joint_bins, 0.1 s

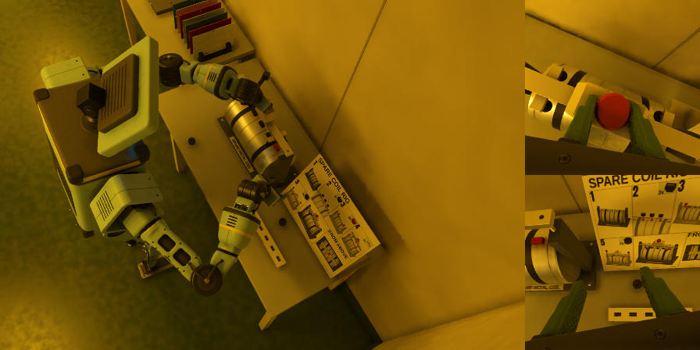R joints 60 72 -41 119 64 -71 -148, 497 -366 328, 63 11 -77, 17 -98 1, 65. L joints 98 -8 -71 53 -134 92 65, 627 -40 367, 53 11 -84, 19 -98 -1, 37. Torso joints 509. Base. Camera 3 -855 1826, 28 34 -90, 87 -48 9

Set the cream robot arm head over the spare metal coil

128 128 128 128 128 128 128 151 128 128 128 129 128 128 128 64 128 128 128 128
